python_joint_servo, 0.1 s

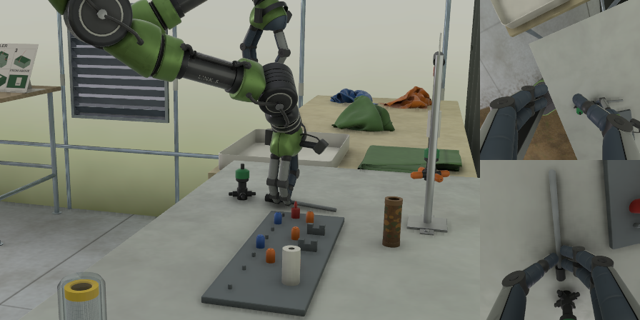R joints -16 29 44 37 -50 118, 626 -7 17, -3 2 -100, -50 -86 0, 2, tips 0 -11 145, 12 9 146, -12 8 146. L joints 3 21 99 25 -95 140, 603 210 254, -7 7 -99, 71 -70 -10, 38, tips 0 28 145, 12 -27 147, -12 -27 147. Torso joints 820. Base. Camera 454 -1258 380, 6 97 -22, 100 -6 1
right.servo_j([-0.281, 0.512, 0.774, 0.651, -0.870, 2.066])
right.gripper.move(0.002)
right.move_thumb(0.000, -0.011, 0.145)
right.move_index(0.012, 0.009, 0.146)
right.move_middle(-0.012, 0.008, 0.146)
left.servo_j([0.046, 0.370, 1.726, 0.428, -1.656, 2.446])
left.gripper.move(0.038)
left.move_thumb(0.000, 0.028, 0.145)
left.move_index(0.012, -0.027, 0.147)
left.move_middle(-0.012, -0.027, 0.147)
torso.move(0.820)
base.move(0.000, 0.000, 0.000)

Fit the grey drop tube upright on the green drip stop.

right.servo_j([-0.283, 0.452, 0.915, 0.631, -0.907, 2.081])
right.gripper.move(0.000)
right.move_thumb(0.000, 0.001, 0.140)
right.move_index(0.012, 0.001, 0.143)
right.move_middle(-0.012, -0.001, 0.143)
left.servo_j([0.046, 0.369, 1.729, 0.428, -1.657, 2.447])
left.move_thumb(0.000, 0.028, 0.146)
